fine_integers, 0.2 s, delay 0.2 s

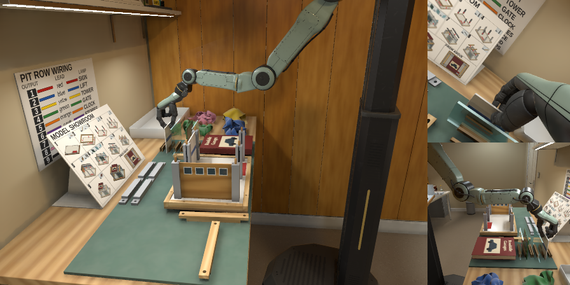R 777 56 130, 0 0 -100, 97 23 0, 9, tips 20 42 149, 30 70 150, 8 70 150, -13 49 80. Base. Camera 26 1300 581, 36 -86 -36, -93 -37 -3
77700,5582,13027,19439,24644,9,871,1977,4219,14856,3039,7021,14978,785,6979,15022,-1335,4866,7980,0,0,0

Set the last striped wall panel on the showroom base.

77672,5577,13043,19442,24640,11,0,1977,4719,14856,3041,6549,14982,785,6385,14961,-1333,4865,7990,8,-1,-3
